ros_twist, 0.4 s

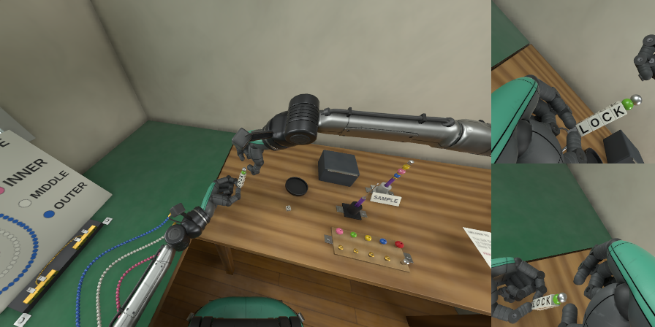R 458 -1 949, -4 13 -99, 86 50 3, 13, tips 17 27 106, 17 67 108, 6 43 74, -10 40 66, -21 39 60. L 452 13 858, 26 -97 0, -97 -26 1, 0, tips 18 -37 106, 19 -56 108, 7 -44 67, -10 -42 59, -22 -41 54. Base. Head 0 38. Camera 147 0 1281, 69 0 -72, 0 -100 0

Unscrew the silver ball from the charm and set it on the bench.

right_twist: {linear: {x: -0.001, y: 0.007, z: 0.013}, angular: {x: -0.03, y: 0.00, z: -0.07}}
right_gripper: {position: 0.013}
right_thumb: {thumb_x: 0.000, thumb_y: 0.000, thumb_z: 0.000}
right_index: {index_x: 0.000, index_y: 0.000, index_z: 0.000}
right_middle: {middle_x: 0.000, middle_y: 0.000, middle_z: 0.000}
right_ring: {ring_x: 0.000, ring_y: 0.000, ring_z: 0.000}
right_little: {little_x: 0.000, little_y: 0.000, little_z: 0.000}
left_twist: {linear: {x: 0.000, y: 0.000, z: 0.013}, angular: {x: -0.07, y: -0.02, z: 0.00}}
left_gripper: {position: 0.000}
left_thumb: {thumb_x: 0.000, thumb_y: 0.000, thumb_z: 0.000}
left_index: {index_x: 0.000, index_y: 0.000, index_z: 0.000}
left_middle: {middle_x: 0.000, middle_y: 0.000, middle_z: 0.000}
left_ring: {ring_x: 0.000, ring_y: 0.000, ring_z: 0.000}
left_little: {little_x: 0.000, little_y: 0.000, little_z: 0.000}
cmd_vel: {linear: {x: 0.000, y: 0.000}, angular: {z: 0.000}}
head: {pan: 0.00, tilt: 0.00}
